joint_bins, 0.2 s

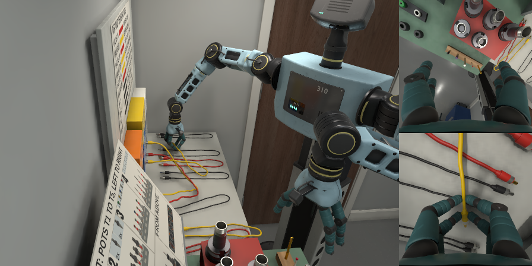R joints 36 92 -91 80 109 -36 -12, 249 -597 833, 1 3 -100, 98 -19 0, 3, tips 18 -12 129, 19 7 128, -19 11 129, -19 -14 129. L joints 80 56 -63 102 -92 109 -46, 472 269 1175, 0 0 -100, 0 -100 0, 112, tips 19 66 131, 19 -66 131, -19 -66 131, -19 66 131. Torso joints 824. Base. Camera 952 484 1646, -54 -68 -49, -80 60 5

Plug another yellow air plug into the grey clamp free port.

131 140 133 140 123 120 126 0 128 131 127 128 124 126 128 125 127 128 131 126 128 128 128 128 128 128 128 255 128 128 128 128 128 128 128 128 128 128 128 128 128 128 128 128
